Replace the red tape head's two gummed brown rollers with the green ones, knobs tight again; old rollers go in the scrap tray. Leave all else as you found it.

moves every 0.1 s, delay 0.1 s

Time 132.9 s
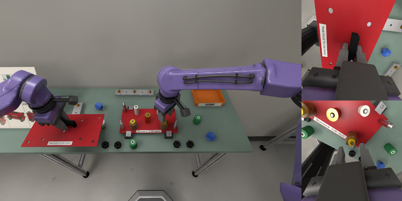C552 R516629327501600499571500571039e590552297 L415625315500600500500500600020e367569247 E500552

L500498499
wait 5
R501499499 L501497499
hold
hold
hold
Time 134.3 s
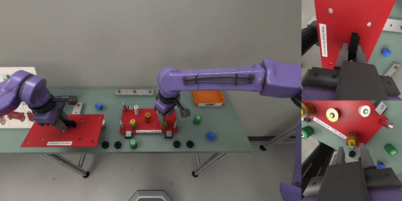C552 R516631328500600500571500571039e590552297 L415624315500600500500500600020e367569247 E500552

R501527500e499515505
R500519500501500501500
hold
hold
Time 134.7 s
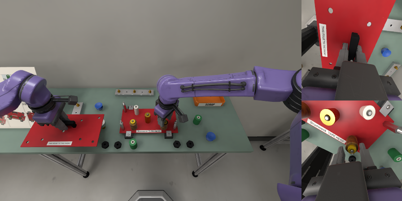C552 R516639328500600500570500571039e590556299 L415624315500600500500500600020e367569246 E500552

R501500499
hold
hold
R500500499500500500461
hold
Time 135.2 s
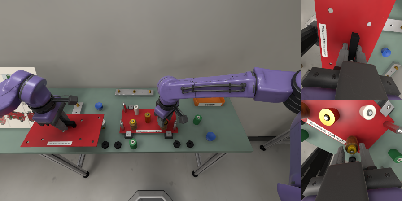C552 R516640328500600500571500571033e590557299 L415624315500600500500500600020e367569247 E500552

hold
hold
R501494500
R501484500
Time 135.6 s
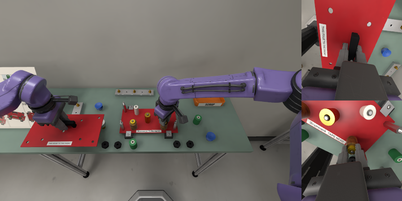C552 R516640327500600500571500571020e590557299 L415624315500600500500500600020e367569247 E500552

R499476492
R496475478
R492481461e502484494
R490490447e500486495
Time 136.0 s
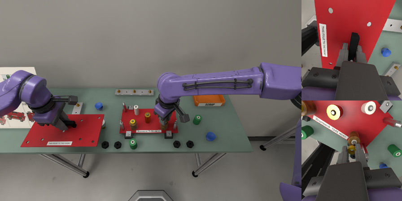C552 R514632322500600501571500571020e591551297 L415624315500600500500500600020e367569247 E500552

R490508448e496496500
R493532462e492510507
R497551479e489524512
R499560491499500500500e489531514
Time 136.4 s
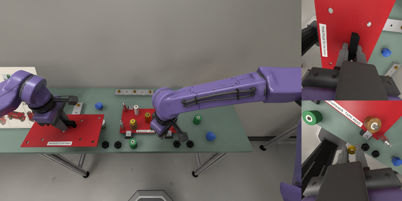C552 R512637309500600500571499571020e590551298 L415624315500600500500500600020e367569247 E500552

R500555497e490531512
R500543499
R500531499
R501522499
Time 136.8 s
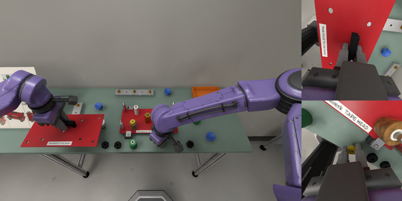C552 R511654307501600500571500571020e586560301 L415624315500600500500500600020e367569246 E500552

R501514500
R501508500
hold
hold
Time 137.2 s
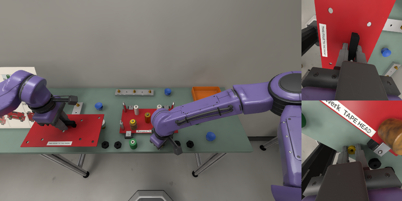C552 R512659307500600500571500571020e585563302 L415624315500600500500500600020e367569246 E500552

hold
R500500500500500500514
hold
hold
hold
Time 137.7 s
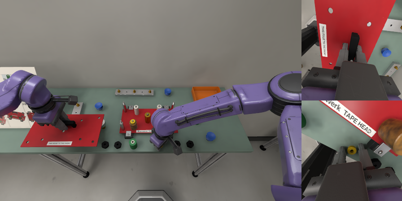C552 R511659307500600500571500571034e585564302 L415624315500600500500500600020e367569247 E500552

R501495499
R501486499
R500473500e508485495
R500461500e509480493
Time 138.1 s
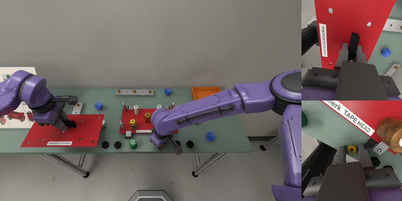C552 R512657307500600500571500571034e585562302 L415624315500600500500500600020e367569246 E500552

R501453499e511474490
R501449499e509472489
R502451505500500500504e510474488
R504456516e507481490
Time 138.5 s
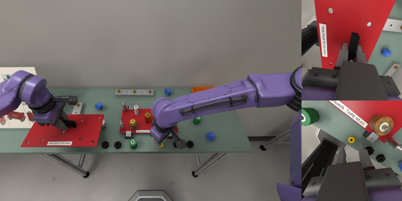C552 R512642308500600500571500571034e588555299 L415625315500600500500500600020e367569247 E500552

R506467531500500500507e507490493
R510480546e504500498
R510499549499500500503e501509503
R509518541e497517507
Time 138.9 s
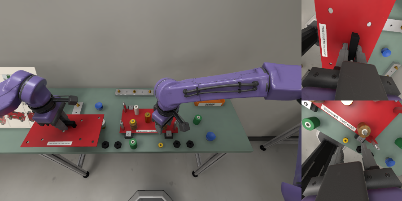C552 R514631319500600500571500571048e591550297 L415624315500600500500500600020e367569247 E500552

R507530527e495522509
R504535513
R502532505
R501527500
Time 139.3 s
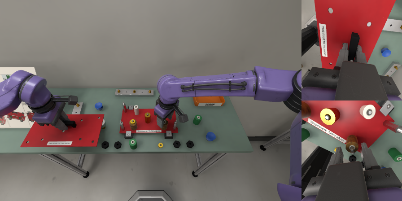C552 R516640327500600499571501571048e590556299 L415624315500600500500500600020e367569246 E500552

R500519499501500500500
R500511499
hold
hold
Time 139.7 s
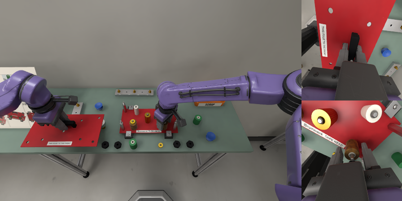C552 R516646328500600500571500571048e589560300 L415625315500600500500500600020e367569246 E500552

hold
R500500499500500500460
R500500500500500500460
R500500500500500500467
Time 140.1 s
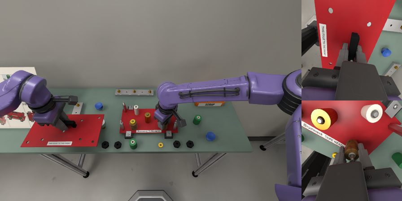C552 R516647328500600500571500571032e589560300 L415624315500600500500500600020e367569247 E500552

hold
R501498499
R501489499
R501477499e504490496
R500462500e505485494
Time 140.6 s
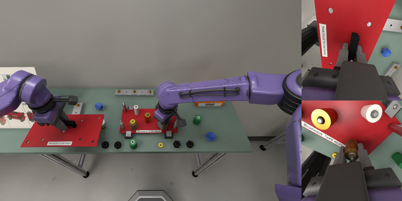C552 R516646327500600500571500571032e589559300 L415625315500600500500500600020e367569246 E500552

R500451500
R501444500500503500500
R504442501500506500500
R518452511500510500500e512478485
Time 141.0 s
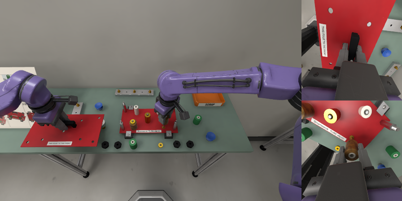C552 R516631328500600500571500570032e591553297 L415624315500600500500500600020e367569247 E500552

R533466521500513500500e519489485
R547481531500514500500e525500486 L501498500
R554491536500514500500e525504487
R557498537500514499500e523507488
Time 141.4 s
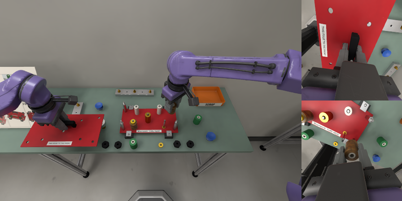C552 R524618333500600500580500560032e596547292 L415624315500600500500500600020e367569247 E500552

R558500537500513499500e520509490
R557500537500513499500e517509491
R557500537500513500500e514509493
R557500537500513500500e510508495
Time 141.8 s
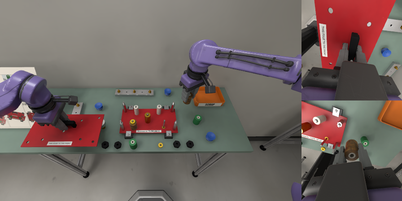C552 R543618346500600500588500547032e603550289 L415625315500600500500500600020e367569247 E500552

R558499537501513500500e507508498
R558499537501513499500e504508500
R557500537501514499500e500509504
R557500537500513499500
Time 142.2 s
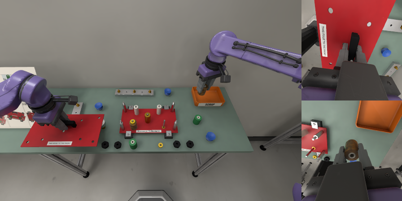C552 R562617358499600500594501533032e606553287 L415624315500600500500500600020e366569247 E500552

R556501537500513500500
R553509536501514500500
R548520532501515499500
R533535522501515499500
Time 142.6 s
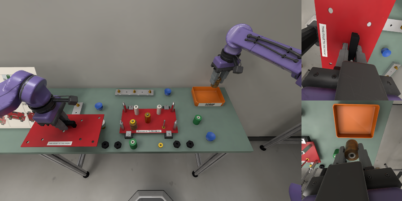C552 R581618371499600499598501518032e604556291 L415625315500600500500500600020e367569247 E500552

R519546512501513499500e494525510
R507545505501510499500
R501536501501506500500
R499521500
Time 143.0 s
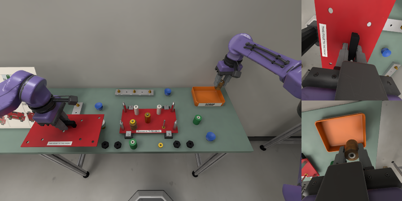C552 R590631376500600499600500503032e601563294 L415625315500600500500500600020e367569246 E500552

hold
hold
hold
hold
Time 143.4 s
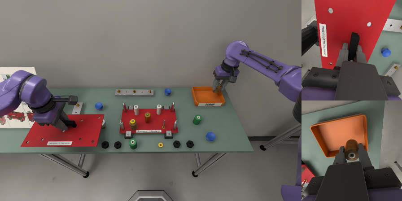C552 R590637377500600500600500500032e601566295 L415624315500600500500500600020e367569247 E500552

hold
R501508498
R502517497
R503527496
R503531496
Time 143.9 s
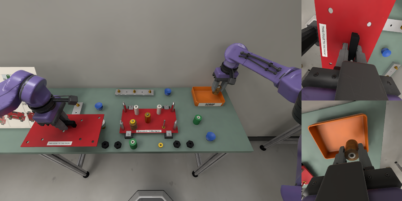C552 R590640376500600500600500500032e601566295 L415624315500600500500500600020e367569247 E500552

R502529496
R502524497
R501518498
R501514499
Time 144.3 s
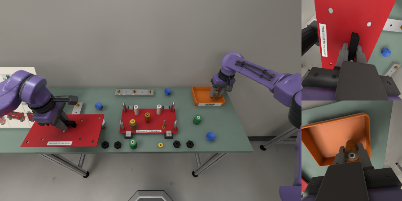C552 R590650375500600500600500500032e601570295 L415624315500600500500500600020e366569247 E500552

R500508499
hold
R500501499
hold
hold
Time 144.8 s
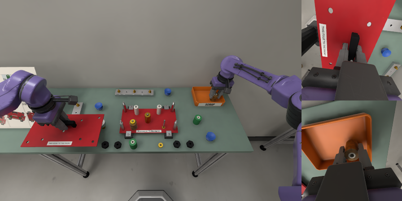C552 R591652375500600500600500500032e600572296 L415624315500600500500500600020e367569247 E500552

hold
R501501500500500500514
hold
hold
R500499500
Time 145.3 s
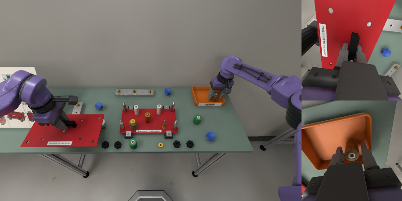C552 R591653375500600500600500500046e600572296 L415624315500600500500500600020e367569247 E500552

R500497499
R500488499
R500476499e505491497
R500461500500498500500e506485495
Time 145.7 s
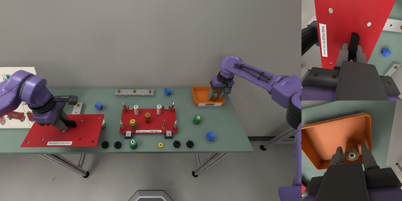C552 R591652375500600500600500500046e600571296 L415624315500600500500500600020e367569247 E500552

R500450499500495500500e508481492
R495445493500488500500
R488447484500482500504
R476462470500478500500
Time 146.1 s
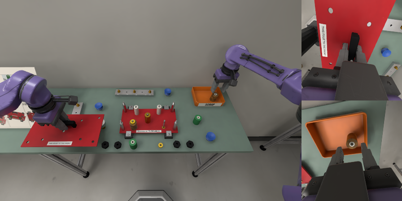C552 R590637375500600500600500506046e603565293 L415625315500600500500500600020e367569247 E500552

R466479458499478500503
R459493450499478500500
R456499447499478500503e520495479
R455500446499478500500e518499481
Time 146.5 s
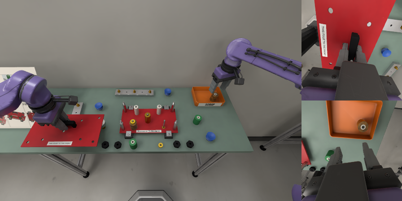C552 R580628363501600501595499530053e610558286 L415625315500600500500500600020e367569247 E500552

R455502447499478500500e514498484
R458509450499477501500e509501490
R462519455499477501500e506506495
R474534468499479501500
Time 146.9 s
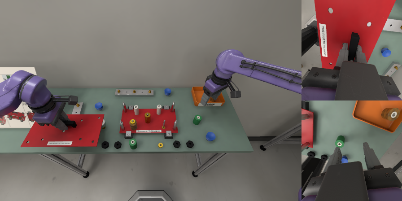C552 R565628346501600501585499553056e615558280 L415625315500600500500500600020e367569247 E500552

R486544483499483500503
R496543493499489500500
R499534498
R501520499
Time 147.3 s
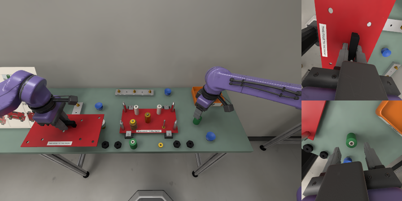C552 R559640339501600500572500570059e615562281 L415624315500600500500500600020e367569247 E500552

hold
R500502499
hold
hold
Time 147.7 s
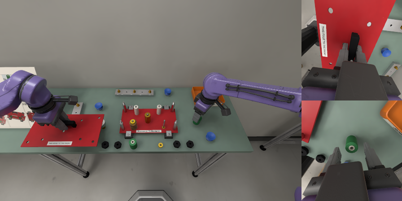C552 R559645338500600500571500571059e615564282 L415625315500600500500500600020e367569247 E500552

R501509499
R501517499
R501522498e500510502
R501521498e500511502
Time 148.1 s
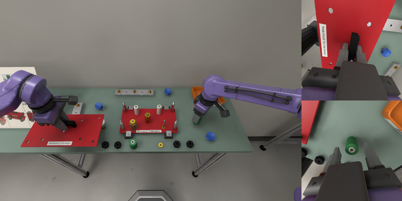C552 R559649338500600500571500571059e615564283 L415625315500600500500500600020e367569247 E500552

R501514499
hold
R500502500
hold
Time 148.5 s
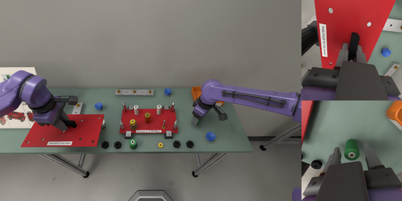C552 R559654338500600500571500571059e615567283 L415625315500600500500500600020e367569247 E500552

hold
R501500499501500500460
R501500499500500500460
R501500499500500500460
R500499500500500500490
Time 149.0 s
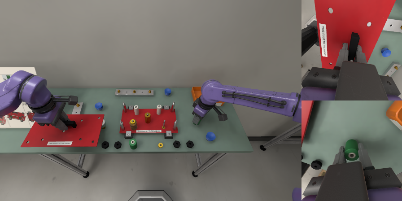C552 R559654338500600500571500571033e615567283 L415625315500600500500500600020e367569247 E500552

R500494500500500500490
R500483500500500500490
R500470499
R500457499
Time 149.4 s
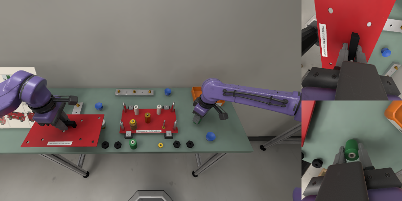C552 R559651338500600500571500571033e615566283 L415625315500600500500500600020e367569246 E500552

R500447499e505482490
R501441499
R495440498
R485442496
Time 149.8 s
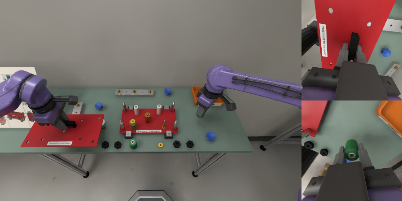C552 R559633338500600500571500571033e616560280 L415625315500600500500500600020e367569247 E500552

R470453492e487477506
R453471488e479480515
R441487485e472484522
R435496484e466486526
